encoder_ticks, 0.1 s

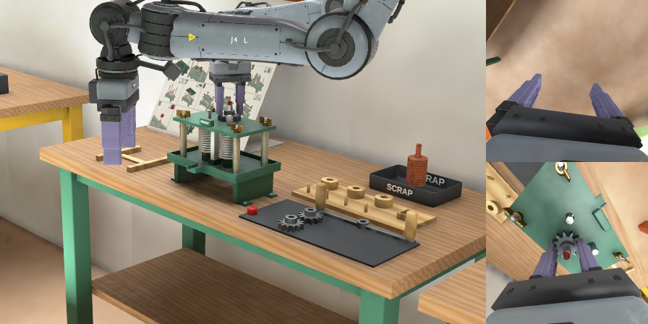R joints 15 9 36 65 13 -83 19, 421 -546 203, 0 0 -100, 93 36 0, 41. L joints 20 -4 -12 76 2 -96 10, 536 139 293, 0 0 -100, 0 100 0, 94. Torso joints 756. Camera 230 1414 673, 8 -95 -29, -100 -9 2
2219,2155,2462,2792,2194,1106,2260,41,2271,2002,1911,2916,2074,952,2167,94,756

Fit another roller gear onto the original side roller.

2186,2139,2452,2874,2200,1058,2254,41,2269,2002,1911,2918,2074,951,2166,94,756
